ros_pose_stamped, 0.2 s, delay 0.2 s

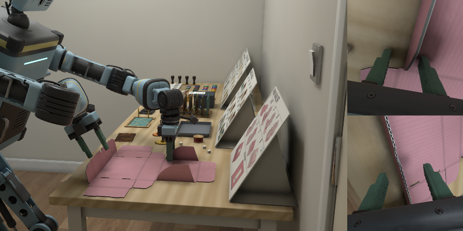R 378 -44 70, 47 1 -88, 88 1 47, 56. L 607 91 17, 1 0 -100, 1 -100 0, 44. Base. Camera 830 -1365 533, -14 96 -24, 99 15 0
right_pose: {position: {x: 0.3782, y: -0.0441, z: 0.0701}, orientation: {x: 0.683, y: 0.689, z: 0.174, w: 0.171}}
right_gripper: {position: 0.0564}
left_pose: {position: {x: 0.6067, y: 0.0906, z: 0.0165}, orientation: {x: 1.000, y: 0.006, z: 0.003, w: 0.001}}
left_gripper: {position: 0.0441}
base: {forward: 0.0000, left: 0.0000, turn_left: 0.000}

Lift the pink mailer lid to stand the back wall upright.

right_pose: {position: {x: 0.3784, y: -0.0442, z: 0.0699}, orientation: {x: 0.683, y: 0.689, z: 0.174, w: 0.171}}
left_pose: {position: {x: 0.6402, y: 0.0920, z: 0.0149}, orientation: {x: 1.000, y: 0.006, z: 0.003, w: 0.001}}
left_gripper: {position: 0.0309}
